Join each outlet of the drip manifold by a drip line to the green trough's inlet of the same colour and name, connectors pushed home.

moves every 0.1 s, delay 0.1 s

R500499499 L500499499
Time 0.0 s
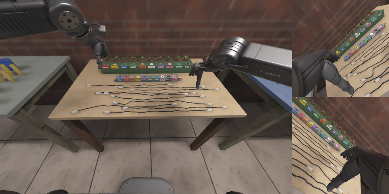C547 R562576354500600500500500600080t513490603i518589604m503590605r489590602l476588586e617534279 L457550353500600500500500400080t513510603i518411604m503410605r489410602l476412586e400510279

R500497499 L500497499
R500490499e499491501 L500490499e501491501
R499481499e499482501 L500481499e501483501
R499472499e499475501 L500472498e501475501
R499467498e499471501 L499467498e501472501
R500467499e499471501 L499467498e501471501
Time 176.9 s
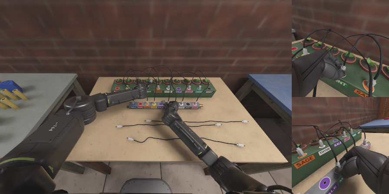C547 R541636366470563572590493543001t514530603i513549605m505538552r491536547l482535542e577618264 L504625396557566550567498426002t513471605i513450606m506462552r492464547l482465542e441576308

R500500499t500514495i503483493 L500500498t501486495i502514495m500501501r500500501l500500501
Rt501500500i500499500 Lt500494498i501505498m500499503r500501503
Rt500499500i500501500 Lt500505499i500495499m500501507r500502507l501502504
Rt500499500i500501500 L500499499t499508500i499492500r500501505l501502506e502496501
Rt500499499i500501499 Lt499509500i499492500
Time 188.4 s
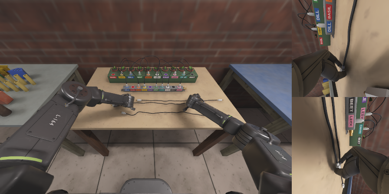C547 R599646377571571505494499600001t513528604i514549605m506536560r492534553l482533548e598590286 L444647371430570491513500401002t513472604i514452605m506463559r492466553l483467548e438564311

R500497498r500500498e501496502 L501497499i504523489m500500497r500500498l500500498
R499490499m500500497r500500498l500500498 L502492499
R496479499500501501500 L505481499500500499500m500500498r500500498l500500498
R493467499501502503500t501516494i503483493m500500497r500500498l500500498 L508470499501499498500t502483494i503516494m500500498r500500498
R490456499502506508500t501510497i502489497r500500498 L514460500503497494500t501489497i501510497m500500498r500500498l500499498
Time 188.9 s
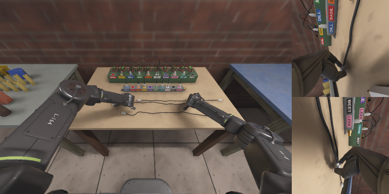C547 R598643376570571504494500600001t513528604i513549605m506536556r492534550l482533545e599589285 L445644370430571491513500401002t513472604i513452605m506463555r492466550l482467545e437562311

R488450500504510513500i502489496m500500498r500500498l500501498 L520454501505495489500i501510496r499499498
R486449501505514518500t500512496i502487495m500501498r500501498 L529450503507492483500i501511496m500499499e494468501
R485449501506518523500e500492505 L535449503508490478500t502487496i502512496l500499499e499463501
R484449502507520526500t501512496i502490496l500501499e500485509 L540448504509489475500t502484494i502514495r500499499e505458500
R484449501508521527500t501513496i502488496r499501499e505473511 L542449504510488474500t501487496i502512496e506460499
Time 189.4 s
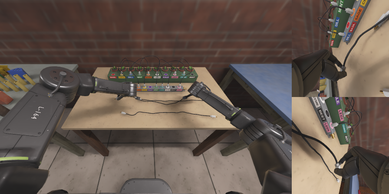C547 R593625377553585499511494599003t513527604i513549605m506537553r492535548l482534543e602584286 L455626372446584492522505403003t513473604i513451605m506462553r491465547l482465543e434550312

R484450501509521527500t501511496i502489496e510460512 L543450504510489473500t501489496i502511496r500499499e503466497
R484453500510520527500r500501500e513456509 L544452503510489472500t500489496r500499500e500475496
R483457499512520527500t501514495i502486495r500501500e512464505 L545455503510492471500e497482497
R482460499514519526500t501516494i502484494e511475500 L547459504510495471500e495487497
R481464499516518526500t501519493i503482493e510481497 L548463504510498471500t501486495i502513495e496492498
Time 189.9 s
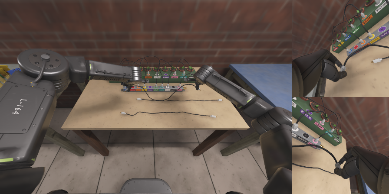C547 R585607378519598502541491591003t513527604i513549605m506537553r492536547l482535543e606571290 L474608374481598499538507408004t513473604i513451605m506462553r492464547l482465543e435537311

R481467499518517525500t501512496i502489496e511483495 L550466504510500470500t501488496i502510496e497496499
R480469499519517525500i502490496e511483494 L551468504510501470500t501486495i502513495e498500500
R479470498520517524500e510483494 L552469504510502469500t501483494i503515494e498507501
R479471498520517524500e509484494 L552470504510502469500t501481493i503518493
R479471498520518524500e507488495 L552470505511502469500t501479492i503520491
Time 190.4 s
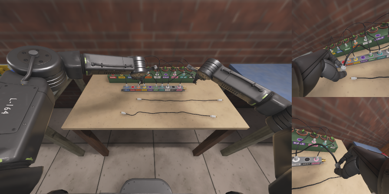C547 R576593378486595529567488573003t513528604i513549605m506537553r491536547l482535543e611562287 L498594377525596514540503408003t513472604i515451605m506462553r492464547l482465543e433535310

R478472498520517525500e504496496 L552471505511502470500t502477490i503522489
R478472498520517524500e501500499 L552472505511502470500t503476489i503523488
R480474498519516523500e499505500 L548474504510502472500i502523488
R482477498517515520500 L543477503509502474500i504523489
R485482498513511516500 L533482502507502480500
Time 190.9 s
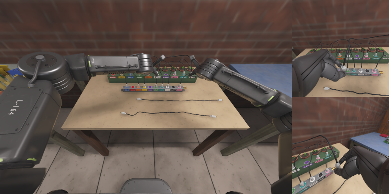C547 R568583379469578555583495555003t513528604i513549605m506537553r491536547l482535543e612561286 L518583380557579524539501408002t513472604i513451605m506462553r492464547l482465543e435539311

R489487499509508511500 L523488501505501486500
R493492499506504506500 L513492500504501492500
Lt502480492i503521490
Lt501488496i502514495
Lt501490497i501511496
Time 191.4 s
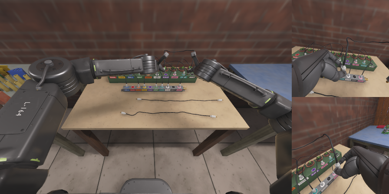C547 R564579379465567565588500547003t513528604i513549605m506537553r491536547l482535543e611563286 L526579381569567528537500407003t514472604i515451606m506462553r492464547l482465543e438543312

L499500499500500499500
hold
hold
hold
hold
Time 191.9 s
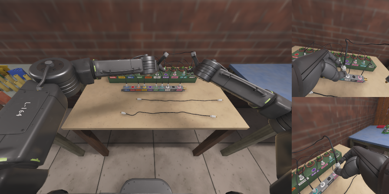C547 R564579379465567565588500547003t513528604i513549605m506537553r491536547l482535543e611563286 L526579381569567528537500407003t514473604i514451605m506462553r492464547l482465543e438543312

B504495505
B510486515
B518475527
B526466536
B532458544
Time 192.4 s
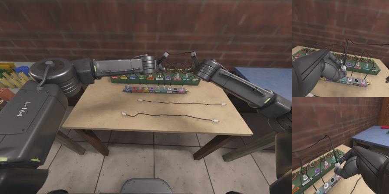C547 R565579380465567565588499547003t513528604i513549605m506537553r491536547l482535543e612563285 L526579382569566528537500407003t514473604i514451605m506462553r492464547l482465543e439543313

B536453550
L500499499 B538451553
B538451553
B536453551
B532458546
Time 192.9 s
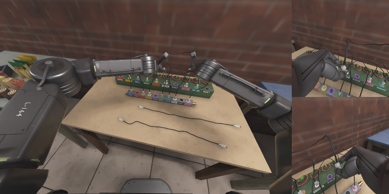C547 R564579379465567565588500547003t513528604i513549605m506537553r491536547l482535543e609563282 L526579381569567528537500407003t514473604i514451605m506462553r492464547l482465543e436543311

B527465539
B520474529
B512483518
hold
hold
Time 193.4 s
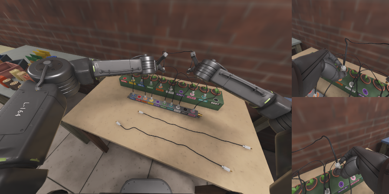C547 R564579378465567565588500547003t513528604i513549605m506537553r491536547l482535543e610563285 L525579380569567528537500407003t514473604i514451605m506462553r492464547l482465543e436543311

hold
Lt499489496
hold
hold
hold
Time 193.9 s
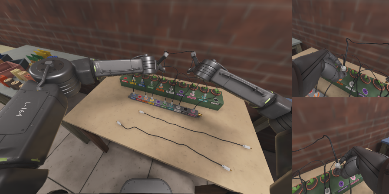C547 R564579379465567565588500547003t513528604i513549605m506537553r491536547l482535543e611563286 L526579381569567528537500407003t513473604i514451605m506462553r492464547l482465543e438543312

hold
hold
hold
hold
hold
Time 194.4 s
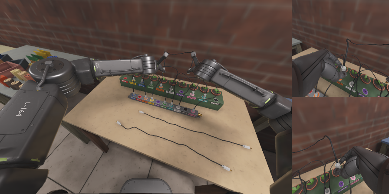C547 R564579379465567565588500547003t513528604i513549605m506537553r491536547l482535543e612563286 L526579381569567528537500407003t513473604i514451605m506462553r492464547l482465543e438543312

hold
hold
R499506501 L498508496501497500500
R501516504501500499500 L497520494501494500500
R502531508501500498500 L496538489502489501500
R503543512501500497500 L496553486503485501500
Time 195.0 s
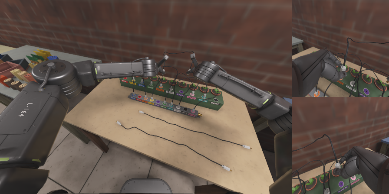C547 R565582380465567566588499547003t513528604i513549605m506537553r491536547l482535543e611564286 L526583380568567531541500409003t513473604i514451605m506462553r492464547l482465543e438544312

R504551514502501497500 L495563483504482501500
R505554514502501497500t501513496i502488496e489521504 L495568482504481501500
R504554512502501497500t501515495i502486495e489520503 L495569481504481501500t501487496e520559494
R503552509t502518494i503483494e489519503 L495567483504482501500t501489497e521563489
R502547505501500498500t502519492i504480492 L496562486503487501500t501487496i502512495e518563485
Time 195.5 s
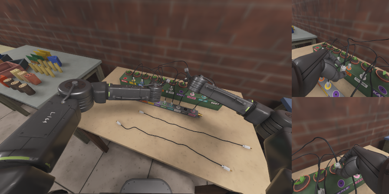C547 R567604386469567567588495547002t513529604i514550606m506537553r491536547l482535543e607573287 L523610374556566550563506423003t513473604i514451605m506462553r492464547l482465543e444566311

R500541502t502521491i503478490 L497556490502491501500t501489497i502511496e515557482
R500534500t501519492i503480491 L497548494e511549481
R499528499t500511496i502487495 L498539496e509540482
R499520499t500510497i502486495 L498528498e506529486
R499513499 L498518498e504520490
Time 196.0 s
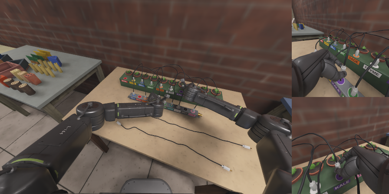C547 R567618387469567567588494547002t513528604i513549606m506537553r491536547l482535543e605579287 L523629372551566556569507428003t513473604i514451605m506462553r492464547l482465543e449585305

R499506499
L499504499
hold
hold
hold
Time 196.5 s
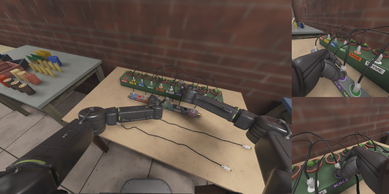C547 R567620387469567567588494547003t513527604i513548605m506537553r491536547l482535543e604579287 L523632372551566556569508428003t513473604i514451605m506462553r492464547l482465543e449588303

R499501499 L499500498
R499502499 L499501498e501506496
R499504499 L499502498e502510494
R499504499 L499503499e502511493
R499505499 L499504499
R499504499 L499504499
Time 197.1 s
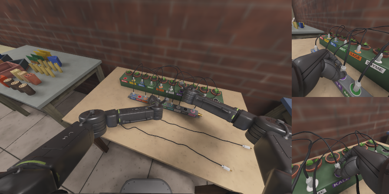C547 R567622387469567567588494547003t513527604i513548605m506537553r491536547l482535543e604580287 L523633372551566556569508428003t513473604i514451605m506462553r492464547l482465543e449590302

L499503499
hold
R500501499t501515495i503485494
Rt501517494i503483493
Rt501519493i503480491 Lt501486495i501513495
